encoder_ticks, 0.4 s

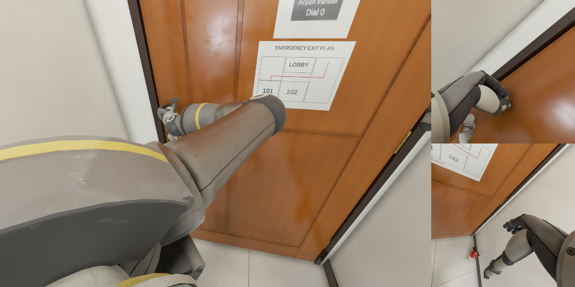R joints 132 13 -83 101 -91 97 -93, 475 74 1311, 0 0 -100, 100 0 0, 81, tips 13 -10 103, 18 89 104, 3 90 105, -11 90 102, -24 88 86. L joints 101 11 110 105 24 -37 -23, 371 752 1138, 71 71 0, 70 -70 12, 3, tips 12 -31 104, 18 -45 105, 4 -47 106, -10 -49 103, -23 -41 92. Torso joints 265. Camera 144 73 1386, 47 69 -54, 83 -56 0
3554,2196,1109,3192,1007,3154,993,81,13,-10,103,18,89,104,3,90,105,-11,90,102,-24,88,86,3195,2175,3298,3239,2321,1627,1783,3,12,-31,104,18,-45,105,4,-47,106,-10,-49,103,-23,-41,92,265

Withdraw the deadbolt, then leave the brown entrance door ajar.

3555,2196,1109,3192,1007,3154,993,81,13,-10,103,18,89,104,3,90,105,-11,90,102,-24,88,86,3196,2176,3299,3239,2320,1626,1784,8,12,-27,104,18,-48,105,5,-50,106,-11,-53,103,-23,-44,92,264
